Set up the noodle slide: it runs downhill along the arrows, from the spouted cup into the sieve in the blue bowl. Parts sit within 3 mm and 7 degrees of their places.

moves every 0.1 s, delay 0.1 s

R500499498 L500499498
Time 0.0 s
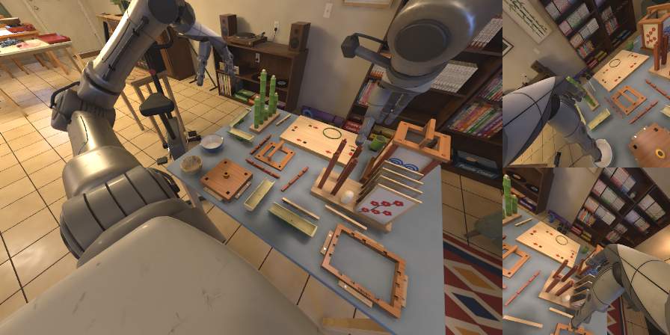C548 R573557336500600500569500572104t509490633i525612635m507613635r489613631e622514260 L478552396500600500431500428104t509510633i525388635m507387635r489387631e400557345 E544548

B501501497
B504503488
B507505476
B511507464
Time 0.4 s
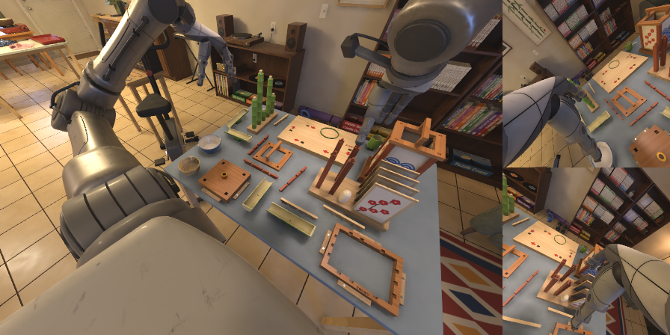C548 R574557336500600500569500572104t509490633i525612635m507613635r489613631e622514262 L478552396500600500431500428104t509510633i525388635m507387635r489387631e399557344 E544548

B514509453
B517511444
B520513436
B522514430
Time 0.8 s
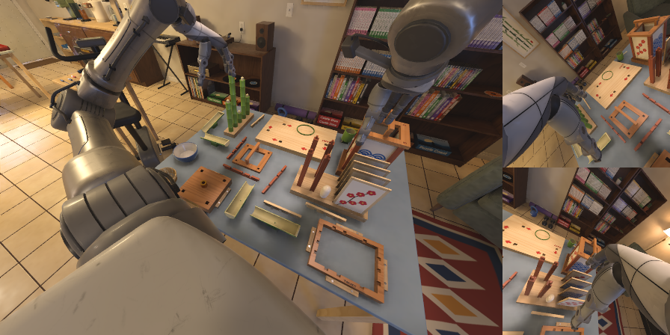C548 R574557336500600500569500572104t509490633i525612635m507613635r489613631e622514260 L478552396500600500431500428104t509510633i525388635m507387635r489387631e400557345 E544548

B523514425
B524514424
B524515423
B523515425
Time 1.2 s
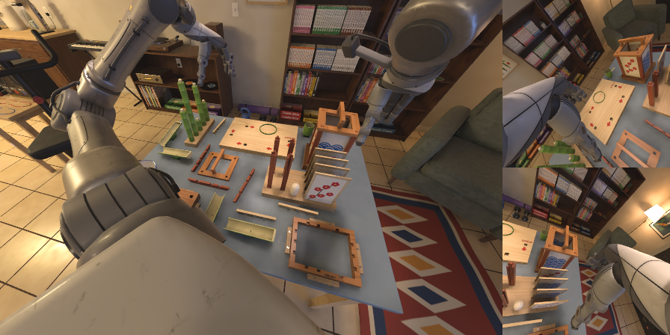C548 R574557336500600500569500572104t509490633i525612635m507613635r489613631e621514262 L478552396500600500431500428104t509510633i525388635m507387635r489387631e397557340 E544548

B522514429
B520512434
B518511441
B515510451
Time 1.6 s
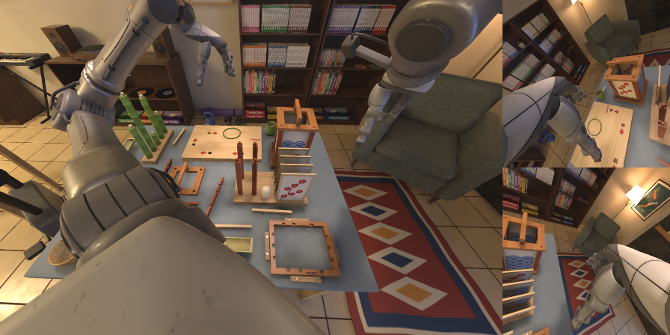C548 R573557335500600500569500572104t509490633i525612635m507613635r489613631e621514261 L478553396500600500431500428104t509510633i525388635m507387635r489387631e397557341 E544548

B512508462
B508505473
B504503485
hold
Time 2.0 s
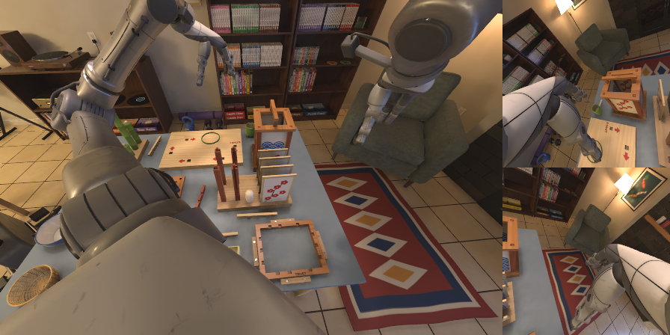C548 R573557335500600500569500572104t509490633i525612635m507613635r489613631e621513260 L477553396500600500431500428104t509510633i525388635m507387635r489387631e399557343 E544548

hold
hold
hold
hold
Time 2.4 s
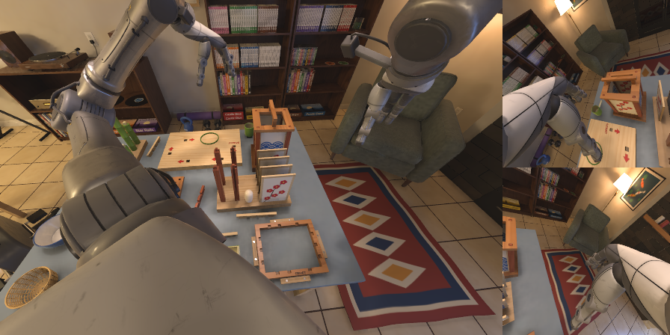C548 R573557336500600500569500572104t509490633i525612635m507613635r489613631e622514261 L477552396500600500431500428104t509510633i525388635m507387635r489387631e400557345 E544548

L504508506500503500500t500497501i500503501m500503500r500503500
L508519514500506500500t501494501i500507501m500507500r500507500
L511529522500509500500t501491500i500509500m500510500r500510500
L514535527501512500500t502490500i500510500m500511500r500510500
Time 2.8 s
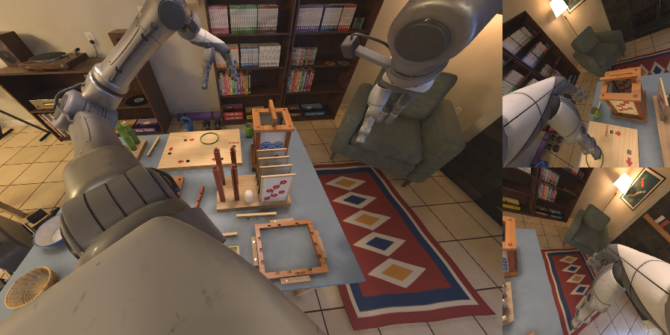C548 R573557336500600500569500572104t509490633i525612635m507613635r489613631e622514260 L480558401500600499426499432096t509505634i525393636m506392635r489392631e401558346 E544548

L516538530501513499500t500497500i500499500m500501500r500505500
R500499498 L517539530501513499500t500485501i500507501m500505500r500504500
L516539530501513500500t500498500i500502500m500502500
L516539530501512500500t500499499i500501499m500504500r500502500
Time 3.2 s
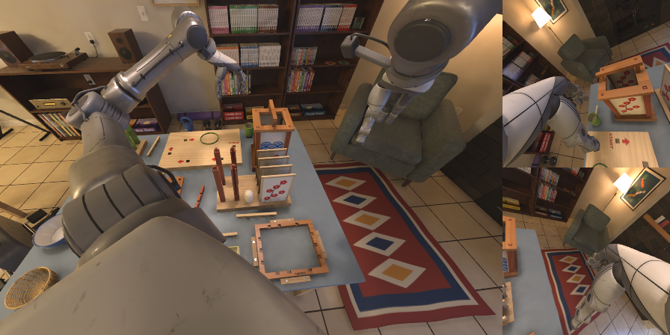C548 R573557336500600500569500572104t509490633i525612635m507613635r489613631e622514260 L487575414500600499415499448077t511494635i525400637m506400635r489400631e405561349 E544548

L516539529501512499500i500500499
L516540528501512499500t500493500i500502500m500503500
L516540528501512499500t500501500i500502500m500501500
L515541528501512500500m500499500
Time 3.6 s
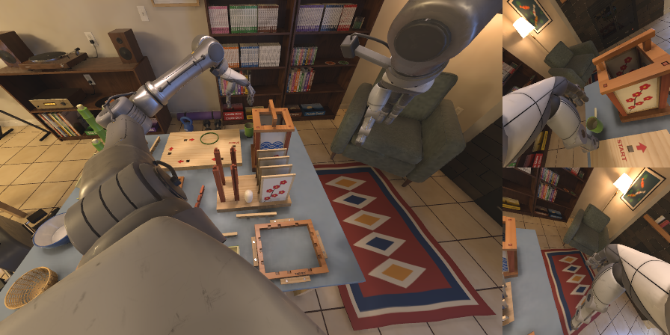C548 R573557336500600500569500572104t509490633i525612635m507613635r489613631e622514260 L493593428500600499407499464074t512493634i525402636m506403635r489401631e415567355 E544548

L515541527501512500500t499504500m500499500
L516541527501512500500
L515540525502511500500
L513537521502509500500
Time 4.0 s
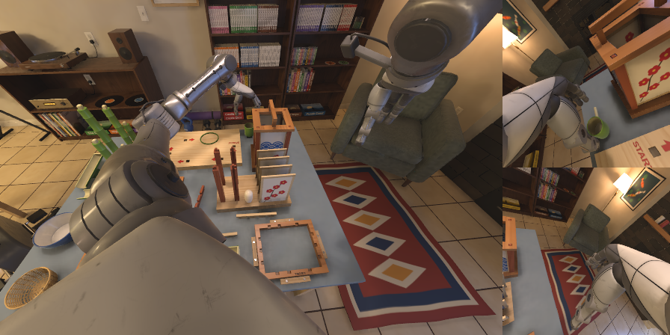C548 R573557335500600500569500572104t509490633i525612635m507613635r489613631e622513260 L500612440500600499402500482078t511496634i525402636m506402635r489401631e431576363 E544548

L508530512501506500500
L503522504
L500511499
L500502498501500500500
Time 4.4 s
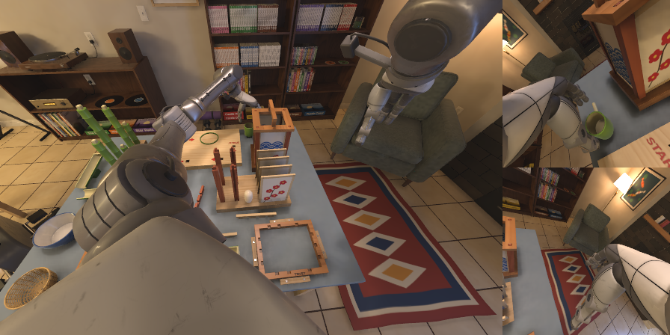C548 R573557335500600500569500572104t509490633i525612635m507613635r489613631e621513260 L502624445500600499401500489078t511496634i525402636m506402635r489401631e443580366 E544548

hold
hold
hold
hold
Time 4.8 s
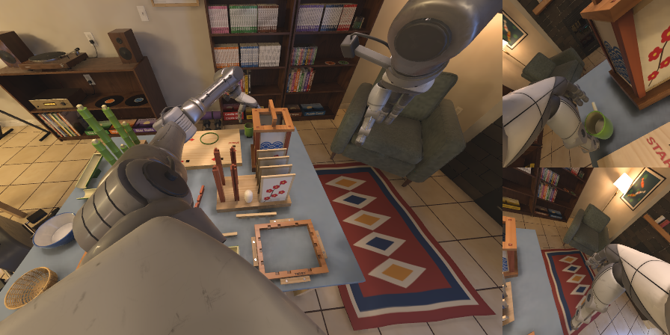C548 R573557335500600500569500572104t509490633i525612635m507613635r489613631e622513260 L502624445500600500401500489078t511496634i525402636m506402635r489401631e443580366 E544548

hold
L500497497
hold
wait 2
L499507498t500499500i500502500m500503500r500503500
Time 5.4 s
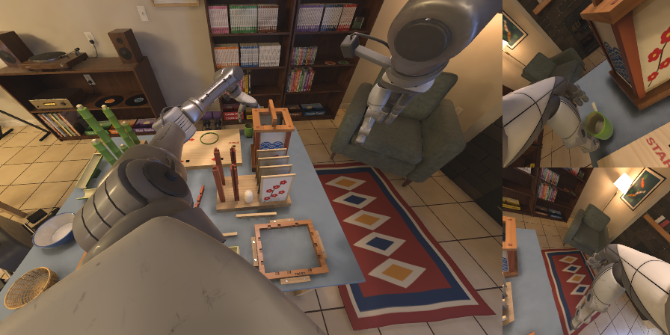C548 R573557335500600500569500572104t509490633i525612635m507613635r489613631e622513260 L502624445500600500401500489078t511496634i525402636m506402635r489401631e443580366 E544548

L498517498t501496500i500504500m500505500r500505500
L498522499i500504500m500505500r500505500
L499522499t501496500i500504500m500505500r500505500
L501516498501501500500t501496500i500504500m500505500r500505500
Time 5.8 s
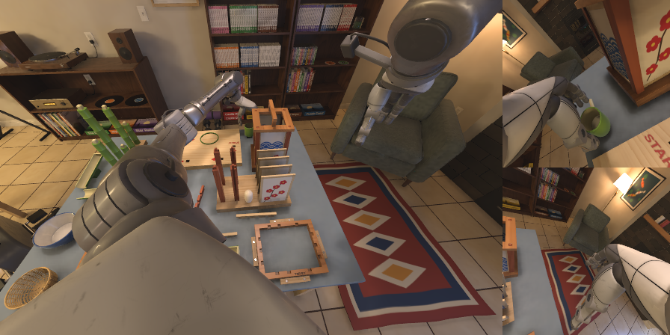C548 R573557335500600500569500572104t509490633i525612635m507613635r489613631e622513260 L502631445500600500401500489071t511493634i525405636m506406635r489405631e444583365 E544548

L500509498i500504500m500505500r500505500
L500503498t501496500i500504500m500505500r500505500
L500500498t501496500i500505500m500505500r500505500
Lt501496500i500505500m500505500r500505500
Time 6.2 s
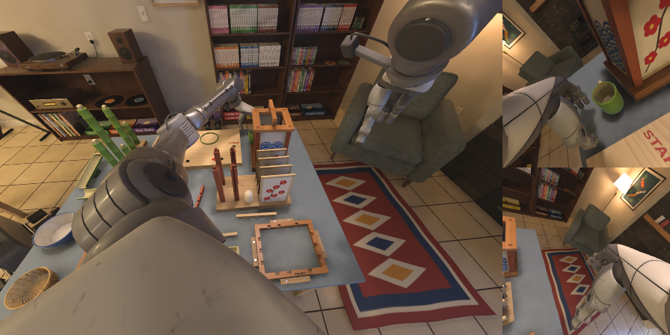C548 R573557335500600500569500572104t509490633i525612635m507613635r489613631e622513260 L502636445500600500401500490062t512489634i525410636m506412635r489411631e445585364 E544548

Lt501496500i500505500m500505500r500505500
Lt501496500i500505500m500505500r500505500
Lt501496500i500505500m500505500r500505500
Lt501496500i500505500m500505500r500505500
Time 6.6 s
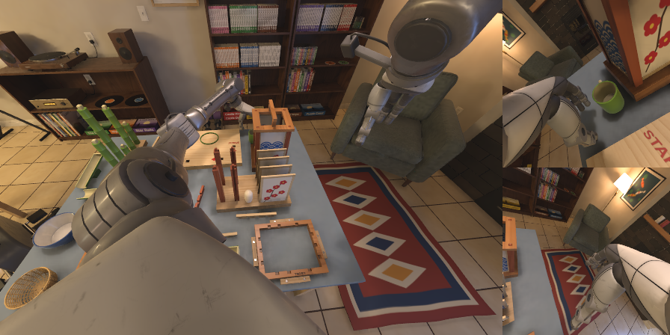C548 R573557335500600500569500572104t509490633i525612635m507613635r489613631e622513260 L502636445500600500401500490051t513484634i525416636m506419635r489418631e445585364 E544548

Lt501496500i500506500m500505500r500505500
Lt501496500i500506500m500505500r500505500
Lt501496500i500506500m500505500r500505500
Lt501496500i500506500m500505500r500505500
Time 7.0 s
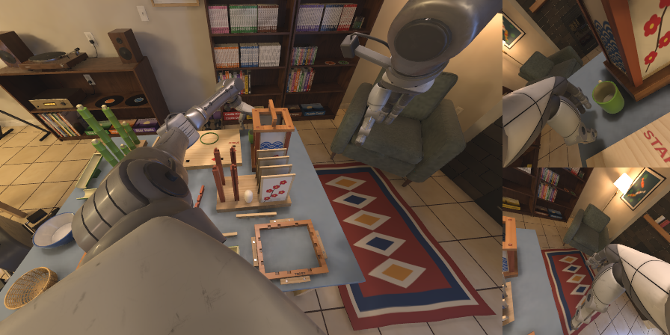C548 R573557335500600500569500572104t509490633i525612635m507613635r489613631e622513260 L502636445500600500401500490041t514480634i525423636m506424635r489423631e445585364 E544548

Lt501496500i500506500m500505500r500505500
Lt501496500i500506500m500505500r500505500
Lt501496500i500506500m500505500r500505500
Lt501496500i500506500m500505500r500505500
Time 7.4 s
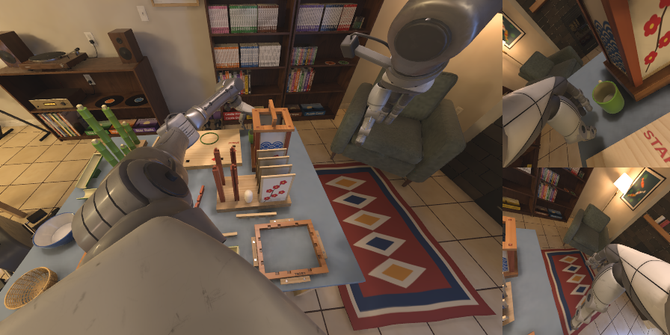C548 R573557335500600500569500572104t509490633i525612635m507613635r489613631e622513260 L502636445500600500401500490028t514475634i525431636m506431635r489430631e445585364 E544548

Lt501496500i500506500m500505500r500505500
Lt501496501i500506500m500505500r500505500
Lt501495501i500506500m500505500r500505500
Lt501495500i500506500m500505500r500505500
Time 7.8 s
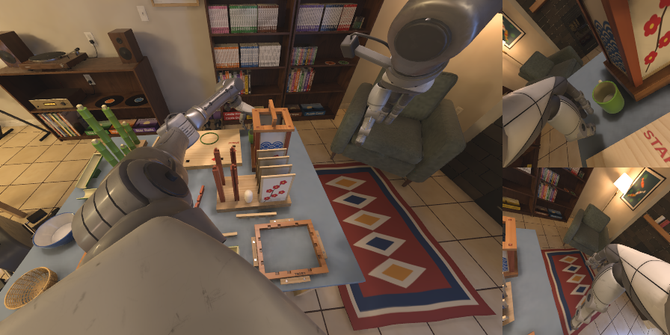C548 R573557335500600500569500572104t509490633i525612635m507613635r489613631e622513260 L502636445500600500401500490016t515470634i525438636m506437636r489436631e445585364 E544548

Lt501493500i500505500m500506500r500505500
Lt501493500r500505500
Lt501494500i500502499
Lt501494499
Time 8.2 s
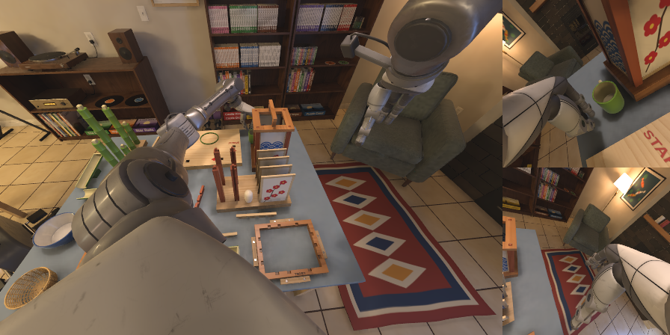C548 R573557335500600500569500572104t509490633i525612635m507613635r489613631e622513260 L502636445500600500401500490003t516463635i525444636m506444636r489443631e445585364 E544548

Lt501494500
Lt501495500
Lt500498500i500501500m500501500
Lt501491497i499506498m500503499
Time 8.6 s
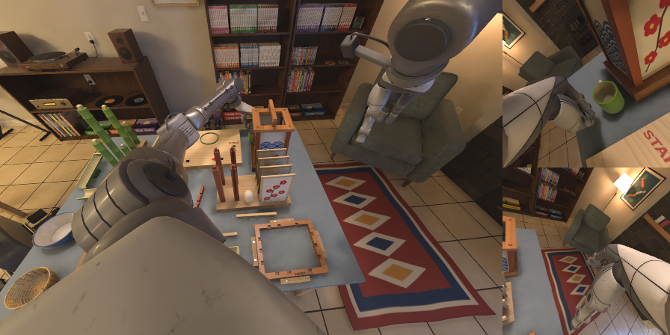C548 R573557335500600500569500572104t509490633i525612635m507613635r489613631e622513260 L502636445500600500401500490000t517457635i525444636m506445636r489444631e445585364 E544548

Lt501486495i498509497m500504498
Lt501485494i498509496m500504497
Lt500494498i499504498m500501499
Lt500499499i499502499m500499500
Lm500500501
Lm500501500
